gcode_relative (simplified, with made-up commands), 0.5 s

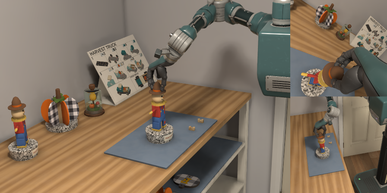R 523 -51 234, 1 1 -100, 93 -36 1, 27, tips 15 26 124, 24 68 125, 6 67 125, -10 43 56, -22 42 51. Base. Camera -116 1485 816, 39 -85 -35, -92 -40 -5

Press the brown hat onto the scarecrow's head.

G91 G1 X-0.8 Y-0.4 Z1.3 A0.0 B0.0 C0.0 S29.6
M100 (thumb) -2.4 -20.1 5.1
M100 (index) 1.0 12.4 2.3
M100 (middle) 0.1 11.3 3.3
